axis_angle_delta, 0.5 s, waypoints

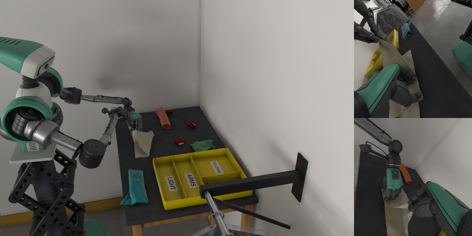R 466 117 158, 17 20 -97, 63 73 26, 0, tips 14 40 125, 21 52 126, 4 52 126, -13 47 122, -28 49 109. L 463 241 17, 11 0 -99, -14 99 -2, 31, tips 15 -24 124, 21 -70 125, 4 -70 125, -12 -70 122, -27 -72 109. Base. Camera 407 -1528 1069, 16 87 -47, 98 -19 -3

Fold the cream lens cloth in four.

right position: 0.0 0.1 0.0; rotation: 0.27 0.20 0.94 0.3; thumb: 0.2 2.1 -0.8; index: -0.1 -1.1 -0.5; middle: 0.0 -0.7 -0.4; little: 0.0 0.0 0.0
left position: -0.6 0.1 0.2; rotation: 0.55 0.33 0.77 0.6; gripper: 3.1; thumb: 0.0 -0.1 0.0; index: 0.0 0.0 0.0; middle: 0.0 0.0 0.0; ring: 0.0 0.0 0.0; little: 0.0 -0.1 0.0
base: 0.0 0.0 0.0
